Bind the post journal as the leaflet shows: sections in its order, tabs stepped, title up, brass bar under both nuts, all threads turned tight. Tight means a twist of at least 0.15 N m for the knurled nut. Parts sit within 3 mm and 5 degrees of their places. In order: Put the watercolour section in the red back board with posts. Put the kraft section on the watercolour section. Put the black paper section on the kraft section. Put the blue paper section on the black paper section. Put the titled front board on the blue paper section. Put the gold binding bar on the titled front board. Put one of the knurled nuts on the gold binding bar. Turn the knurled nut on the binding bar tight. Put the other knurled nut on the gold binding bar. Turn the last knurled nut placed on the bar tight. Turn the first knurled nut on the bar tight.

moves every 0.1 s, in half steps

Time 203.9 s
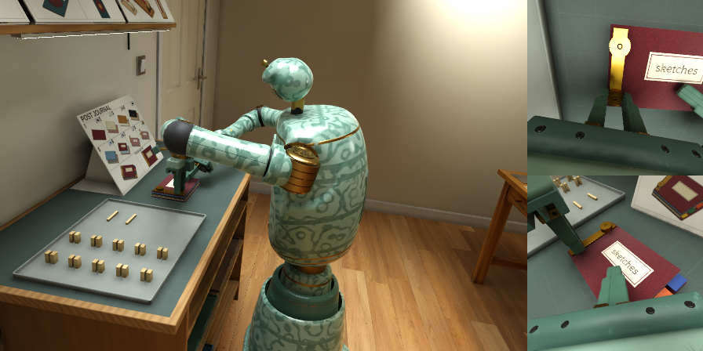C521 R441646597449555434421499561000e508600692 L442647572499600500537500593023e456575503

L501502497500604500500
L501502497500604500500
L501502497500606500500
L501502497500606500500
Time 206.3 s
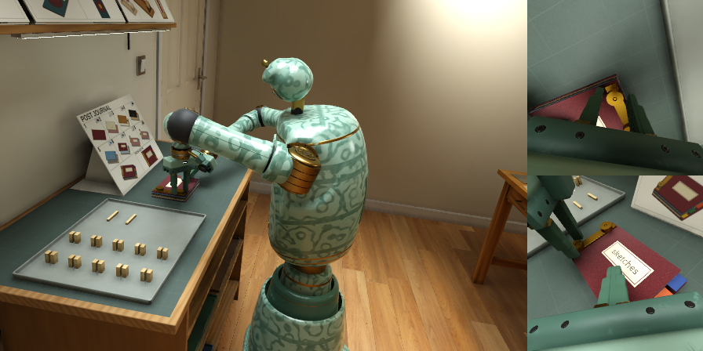C521 R441646597449555434421499561000e508600692 L442647572500600500432500427037e458568506

L500500500500418500500
L500500500500400500500
L498500501500396500500
L498500501500396500500
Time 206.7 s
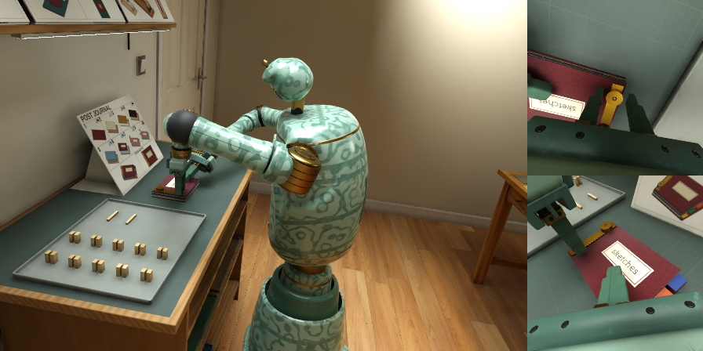C521 R441646597449555434421499561000e508600692 L442647572500600500504500400037e457569505

L500500500499396498500
L500500500499396498500
L498500501500398500500
L498500501500398500500
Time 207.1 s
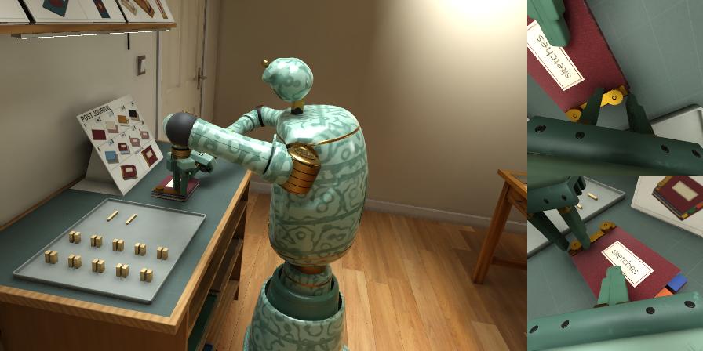C521 R441646597449555434421499561000e508600692 L442647572500600500573500432037e457570505

L500502500500396500500
L500502500499396498500
L500500500499396498500
L498500501500398500500
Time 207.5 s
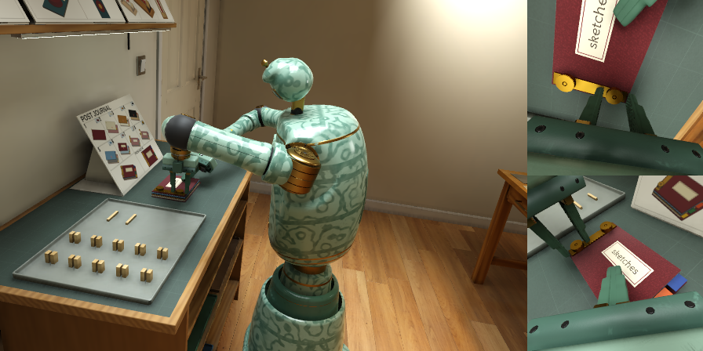C521 R441646597449555434421499561000e508600692 L442647572500600500600500504037e457572504

L498500501500398500500
L500500500499396498500
L500500500497396499500
L498500501498396501500
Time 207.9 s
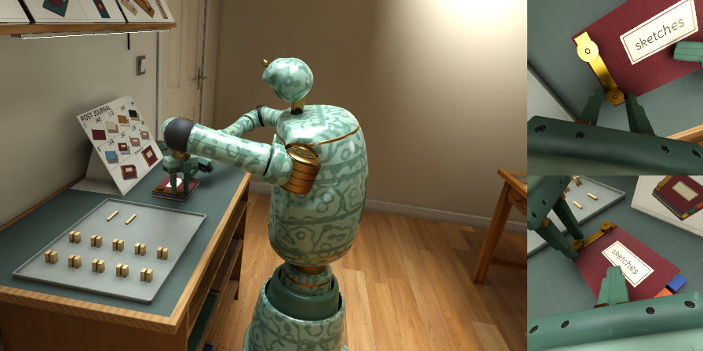C521 R441646597449555434421499561000e508600692 L442647572500600500575500566037e456573503

L498500501500398500500
L498500501500398500500
L500502500499396498500
L500500500499396498500
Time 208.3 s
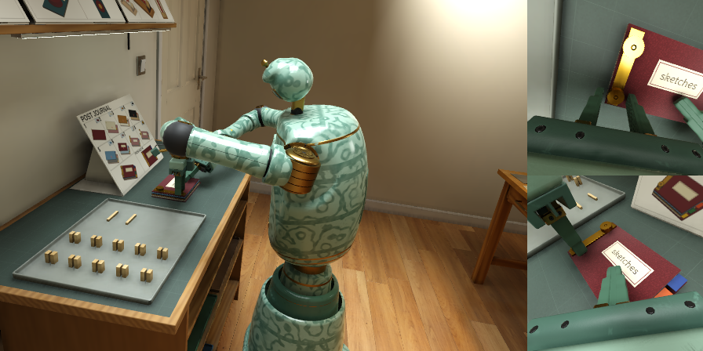C521 R441646597449555434421499561000e508600692 L442647572500600500496500600037e456576503

L500500500500396500500
L500500500498398501500
L498500501497398499500
L498502501499396498500
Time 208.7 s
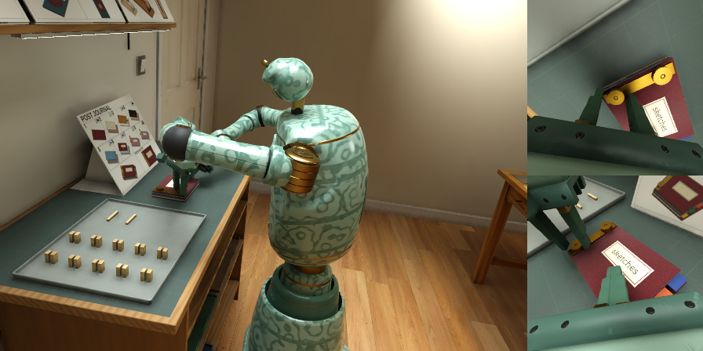C521 R441646597449555434421499561000e508600692 L442647572500600500427500568037e455578502

L500502500500396500500
L500500500500396500500
L498500501499404498500e497526499
L498500501499440498500
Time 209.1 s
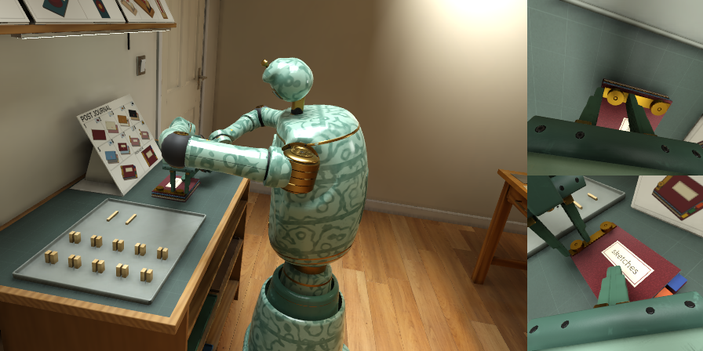C521 R441646597449555434421499561000e508600692 L442647572500600500400500502037e455583501

L500500500500480500500
L500500500
hold
L498500501500508500463
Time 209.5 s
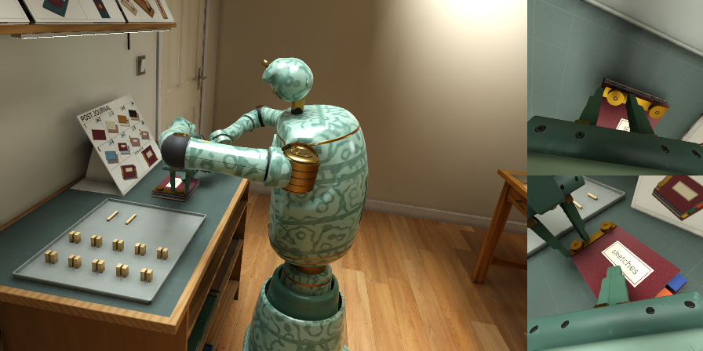C521 R441646597449555434421499561000e508600692 L442647572500600500400500499032e455584501

L500500500500546500500
L500502500500588500500
L500502500500608500500
L500502500500612500500
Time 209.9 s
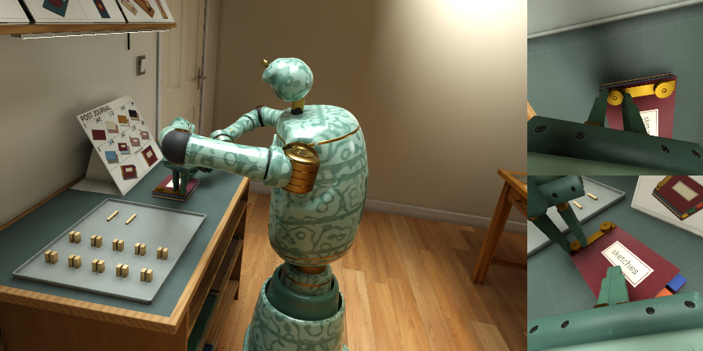C521 R441646597449555434421499561000e508600692 L442647572500600500420500560023e455581502

L500502500500610500500
L502502499501610502500
L502502499501610502500
L502502499500612500500
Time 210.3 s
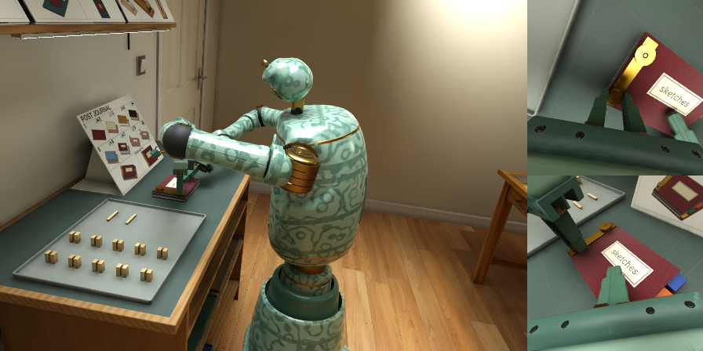C521 R441646597449555434421499561000e508600692 L442647572500600500491500600023e455577503

L502502499500612500500
L502502499500610500500
L502502499500610500500
L502502499500612500500
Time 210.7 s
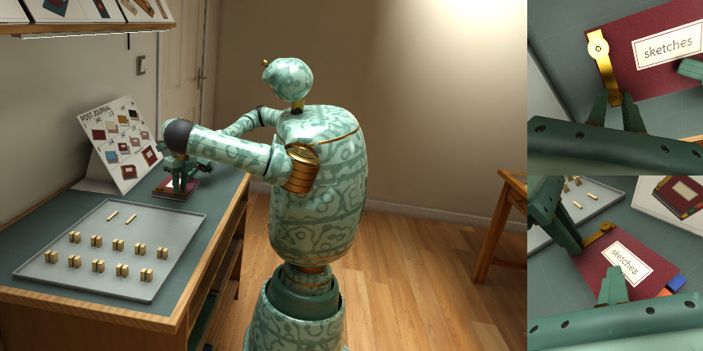C521 R441646597449555434421499561000e508600692 L442647572500600500568500573023e456574503

L501502497500612500500
L501502497500610500500
L501502497500612500500
L501502497500612500500
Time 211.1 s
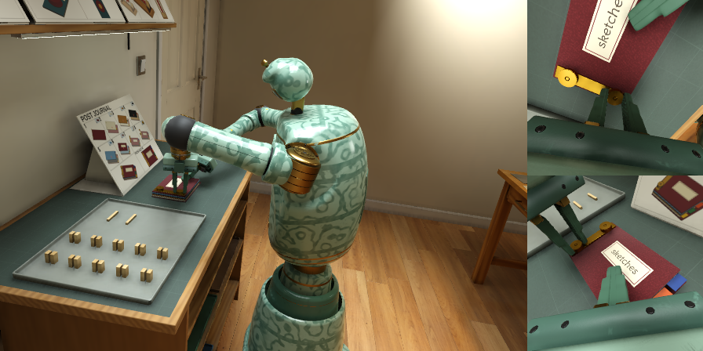C521 R441646597449555434421499561000e508600692 L442647572500600500600500499023e456572504

L501502497500610500500
L501502497500606500500
L499502498500582500500
L499502498500554500500
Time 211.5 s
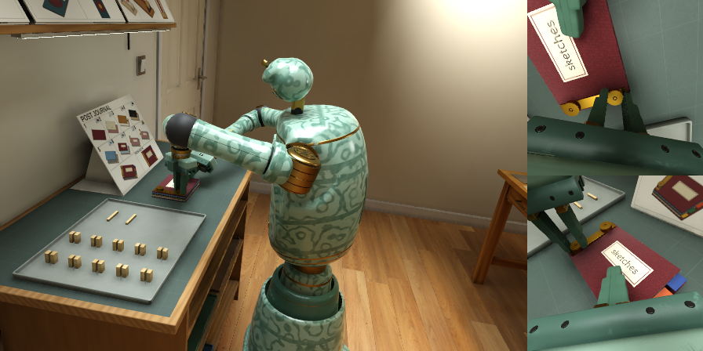C521 R441646597449555434421499561000e508600692 L442647572500600500577500436023e457571505

L499502498500540500500
L499502498500538500500
L499502498500538500500
L499502498500538500500
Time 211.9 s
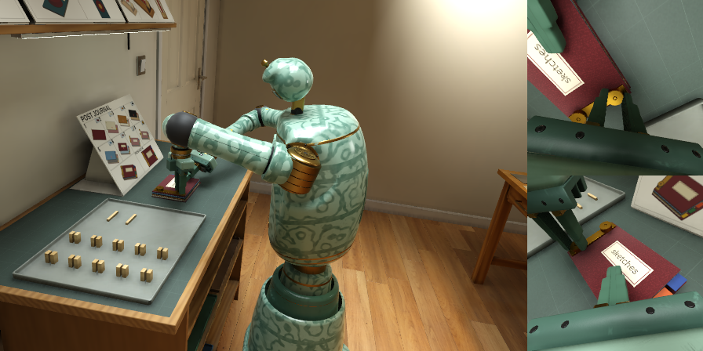C521 R441646597449555434421499561000e508600692 L442647572500600500559500419023e457570505

L499502498500538500500
L499502498500538500500
L499502498501538502500
L499502498501538502500
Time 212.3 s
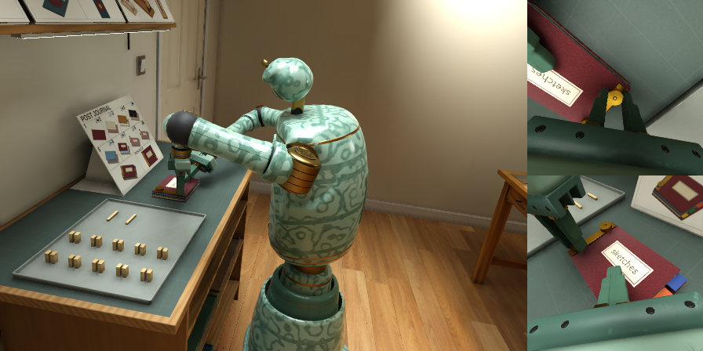C521 R441646597449555434421499561000e508600692 L442647572500600500532500405023e457570505

L499502498500538500500
L499502498500538500500
L499502498500538500500
L499502498500538500500
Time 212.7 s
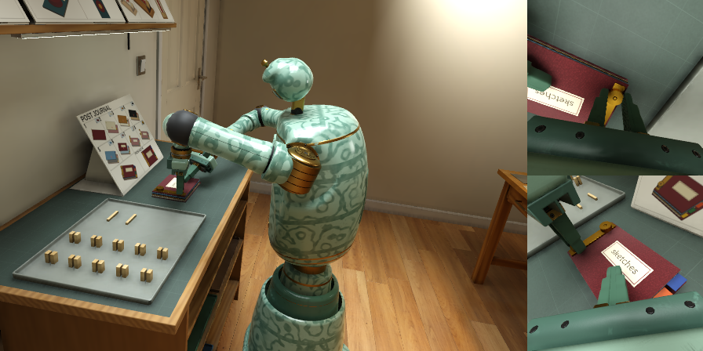C521 R441646597449555434421499561000e508600692 L442647572500600500504500400023e457569505

L500502500500538500500
L500502500500538500500
L500502500500538500500
L500502500500544500500
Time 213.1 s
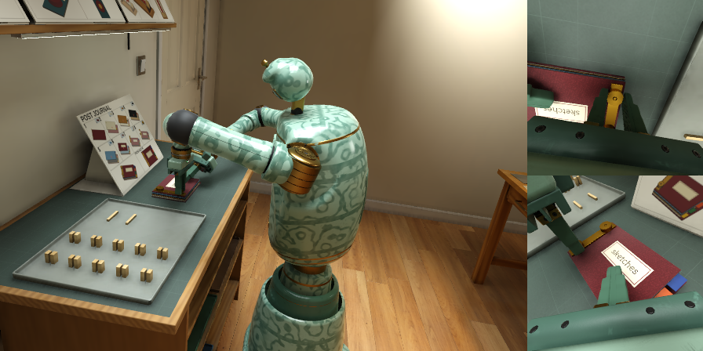C521 R441646597449555434421499561000e508600692 L442647572500600500477500403024e457569505

L498500501500486500500
hold
hold
hold
hold
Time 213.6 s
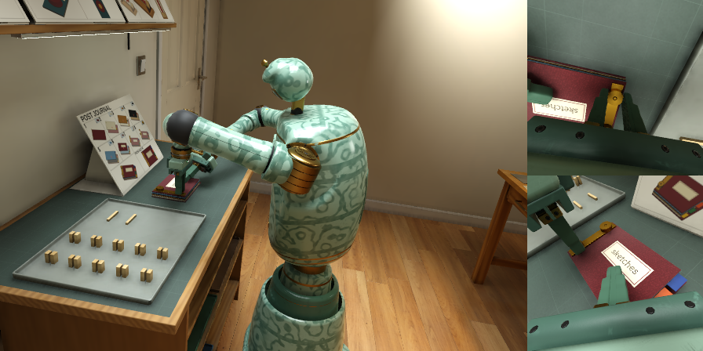C521 R441646597449555434421499561000e508600692 L442647572500600500487500401023e457569505

L500500500500458500514
L500500500500414500500
L500500500500398500500
L498500501500396500500
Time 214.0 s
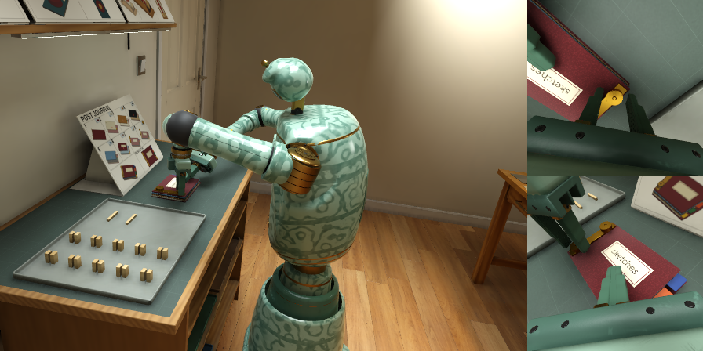C521 R441646597449555434421499561000e508600692 L442647572499600500546500411037e457569505

L498500501502396499500
L500500500502396499500
L500500500499398498500
L498500501499404498500
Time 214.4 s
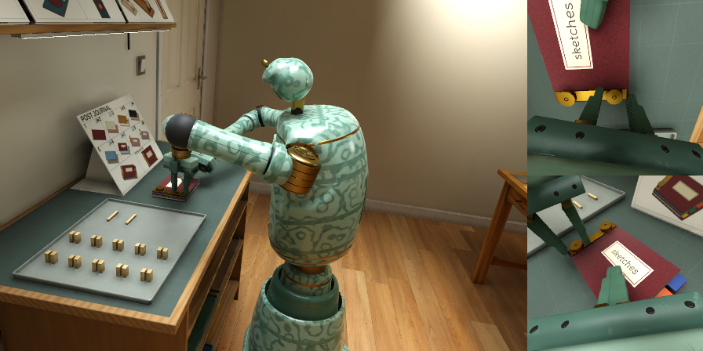C521 R441646597449555434421499561000e508600692 L442647572500600500595500469037e457571504

L499500503500440500500
hold
L500500500500498500500
hold
L500500500500500500463
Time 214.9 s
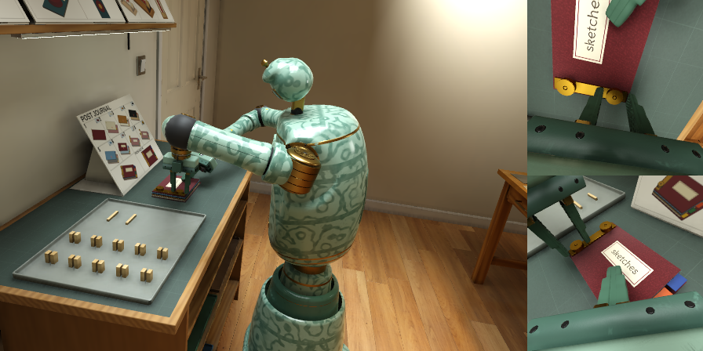C521 R441646597449555434421499561000e508600692 L442647572500600500599500487037e457571504

hold
hold
hold
L500500500500502500500
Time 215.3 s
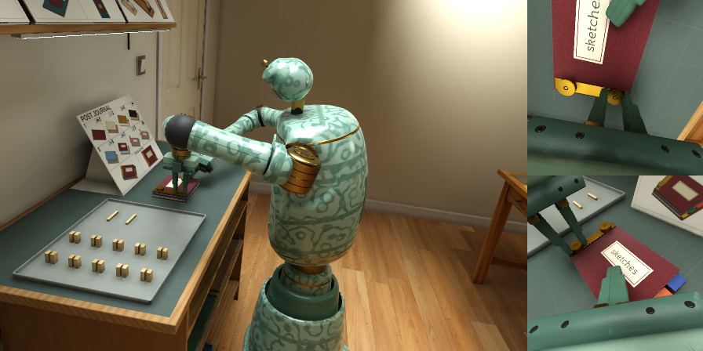C521 R441646597449555434421499561000e508600692 L442647572499600500599501487023e457571504

L500500500500510500500
L500500500500518500500
L500500500500500500500
hold
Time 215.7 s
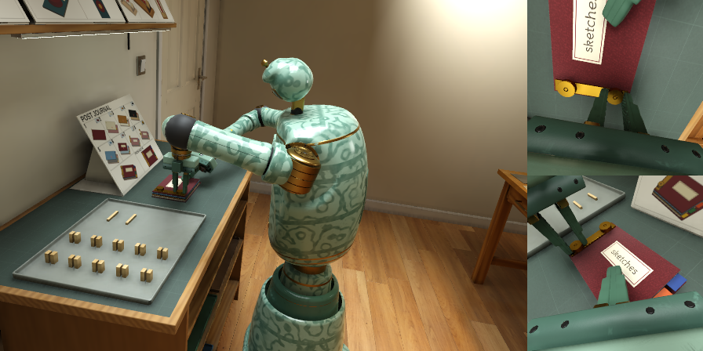C521 R441646597449555434421499561000e508600692 L442647572499600500599501485023e457571504

hold
hold
hold
L500500500500500500521
hold
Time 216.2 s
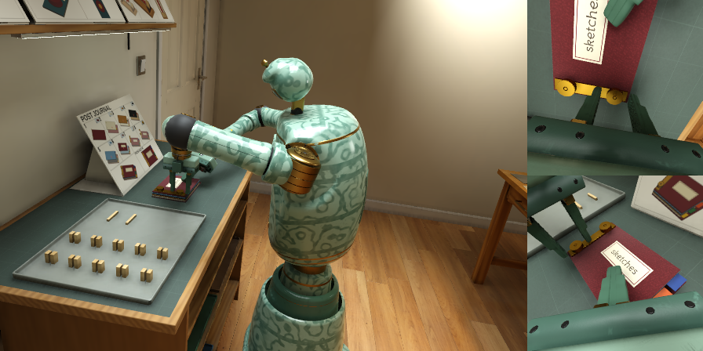C521 R441646597449555434421499561000e508600692 L442647572499600500599501485044e457571504

hold
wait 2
L498488501
L496472501
L480472503500506500500
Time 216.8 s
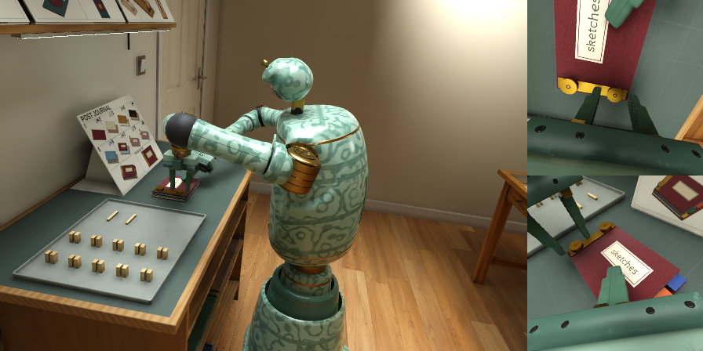C521 R441646597449555434421499561000e508600692 L442644572499600500599501485044e457570504

L456486506500512500500
L440498510499516498500
L438502510500518500500
L444506508501516502500
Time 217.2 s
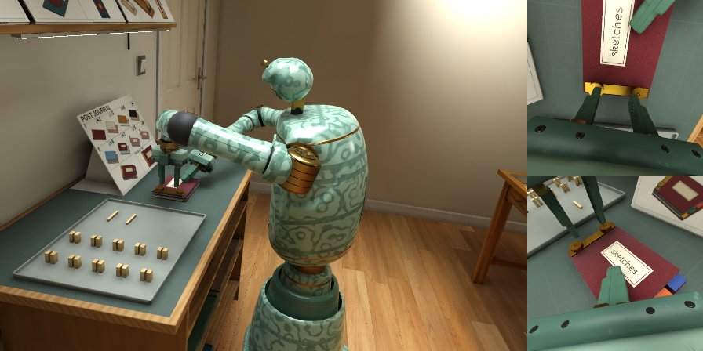C521 R441646597449555434421499561000e508600692 L431642574500600500597500474044e457571508

L456512506500512500500
L472520505500508500500
L488526502
L498520501
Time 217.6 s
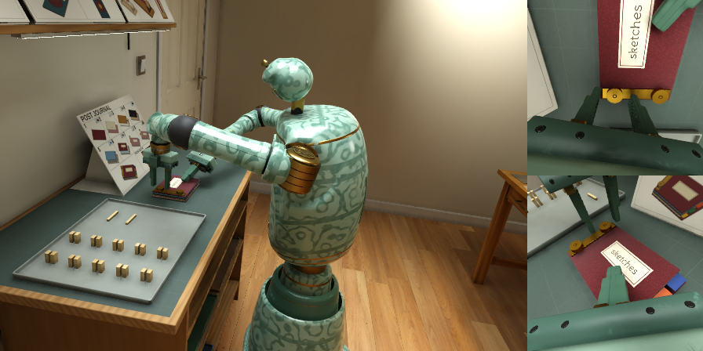C521 R441646597449555434421499561000e508600692 L424646574500600500595500468044e457574512

hold
hold
hold
L498500501500500500460
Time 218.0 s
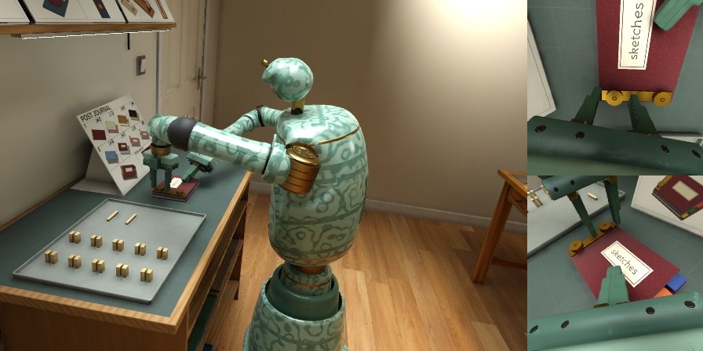C521 R441646597449555434421499561000e508600692 L425647574500600500595500468044e457575512

L498500501500500500460
L500500500500500500471
hold
L500500500500502500500
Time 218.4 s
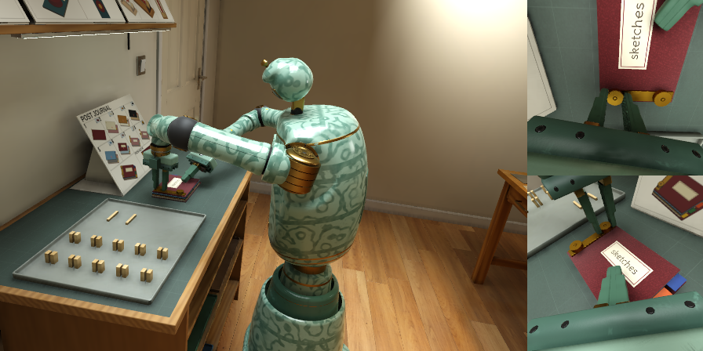C521 R441646597449555434421499561000e508600692 L424647574500600500595500468023e457575512

L500500500500512500500
L500500500500520500500
L500500500500496500500
hold
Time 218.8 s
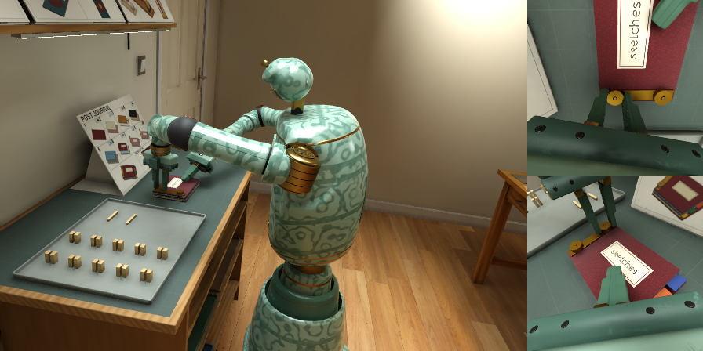C521 R441646597449555434421499561000e508600692 L424647574499600500594501467024e457575512

hold
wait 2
R503514501503500497540 L500500500500500500527
R503514501503500497540
R500514500503500497540
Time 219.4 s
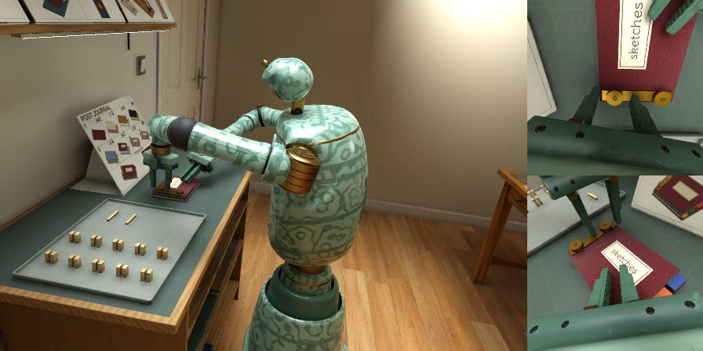C521 R441646597449555434421499561031e508600692 L425647574499600500595501467050e457575512

R500514500503502495519
hold
hold
hold
hold
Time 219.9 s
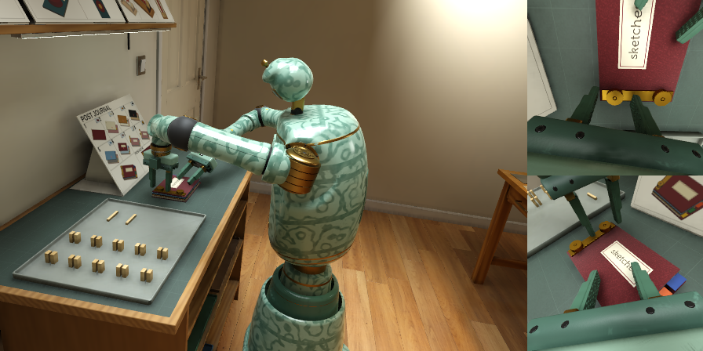C521 R441646597449556435421499562050e508600692 L424647574499600500595501467050e457575512

R501510502 L500496500
R503488503 L500468500
R508460510 L505438496
R524442528502498499500 L525420481
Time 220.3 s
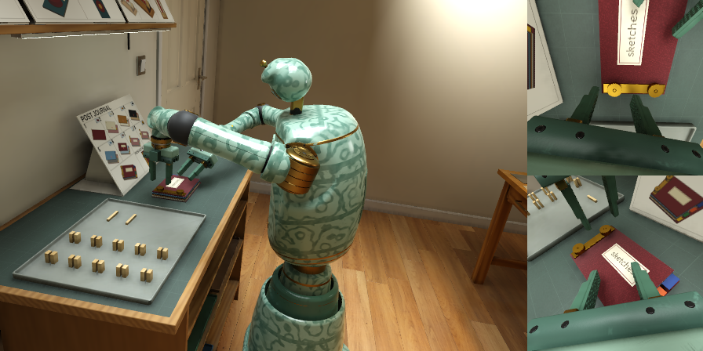C521 R442640600449557435421500562050e509597693 L425638574499600500595501467050e457570511

R541442545 L547420465
R548452554 L557424462
R546460554 L557430462
R539466548 L549440464
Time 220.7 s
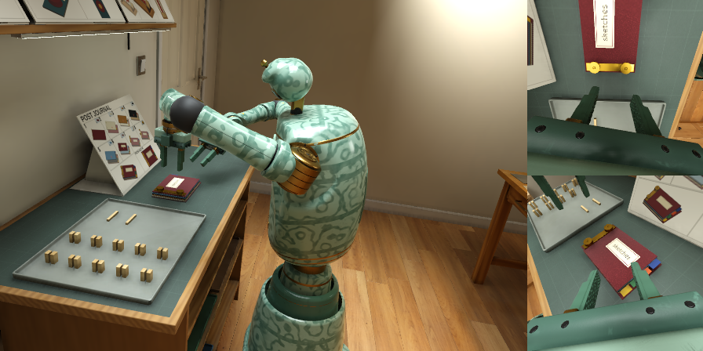C521 R452631611449557436421500562050e526591699 L437622566499600501595502467050e461558499

R534472537 L539452472
R520484521 L522474484
L508492493
hold
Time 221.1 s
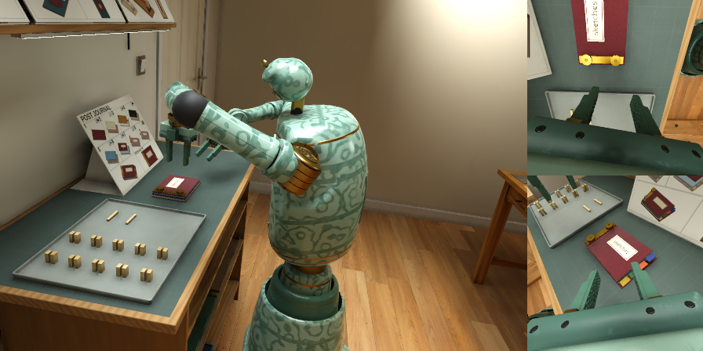C521 R455628615450557435421500561050e535590700 L441617563499600501595501468050e463554494

L500500500
hold
hold
hold
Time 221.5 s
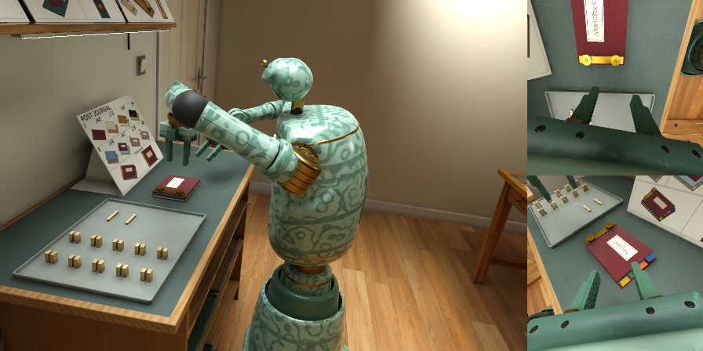C521 R455628615450557435421500561050e535590700 L441617563500600500595501468050e463554495

hold
hold
hold
hold
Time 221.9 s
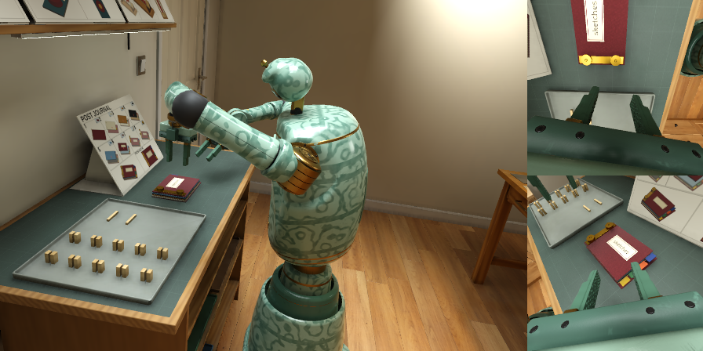C521 R455628615450557435421500561050e535590700 L441617563500600500595501468050e463554495

hold
hold
hold
hold
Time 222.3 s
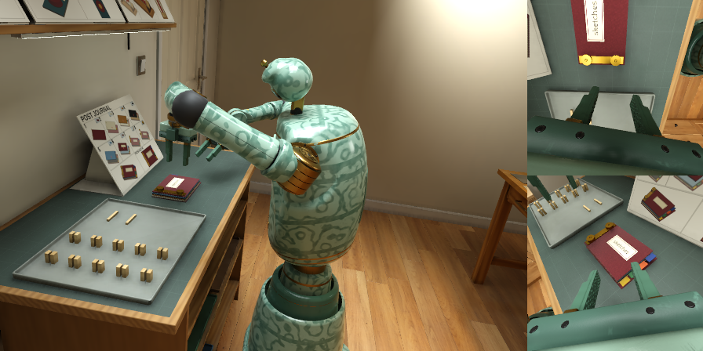C521 R455628615450557435421500561050e535590700 L441617563500600500595501468050e463554495

done
